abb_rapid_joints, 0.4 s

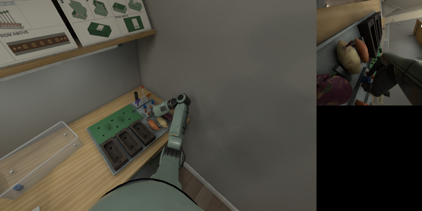R joints 32 34 75 55 -103 -137, 699 -168 61, 69 15 -71, -26 96 -5, 9, tips 19 36 148, 21 75 150, 8 52 84, -14 48 75. Torso joints 626. Base. Camera 108 -22 748, 68 -19 -71, -27 -96 0
MoveAbsJ [32.0,34.5,74.8,55.5,-103.3,-137.1], vmax, fine, tool0;
g_MoveTo 8.7;
Set_thumb [19.2,35.8,148.3];
Set_index [20.8,75.1,150.0];
Set_middle [8.4,52.3,83.9];
Set_ring [-13.5,48.5,74.7];
Set_torso [626.2];
Set_base [0.0,0.0,0.0];

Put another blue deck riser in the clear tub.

MoveAbsJ [26.7,30.1,91.1,56.3,-105.4,-123.7], vmax, fine, tool0;
g_MoveTo 0.0;
Set_thumb [20.6,45.1,145.9];
Set_index [22.1,66.8,147.5];
Set_middle [8.4,52.3,78.5];
Set_ring [-13.5,49.5,70.6];
Set_base [0.3,0.0,0.0];
